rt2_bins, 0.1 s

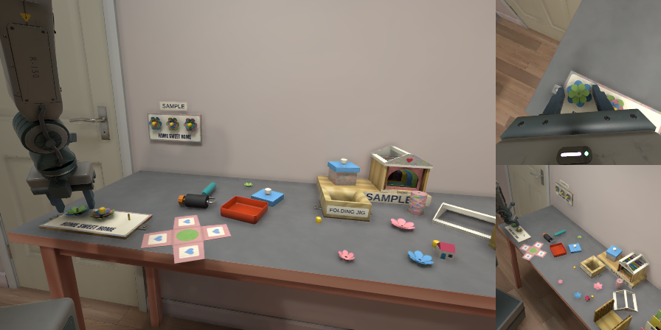R 494 -7 32, 47 5 -88, 12 -99 0, 54. Base. Camera -142 -286 294, 94 -23 -26, -23 -97 2

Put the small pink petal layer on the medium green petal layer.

0 128 128 131 128 128 128 130 128 128 128
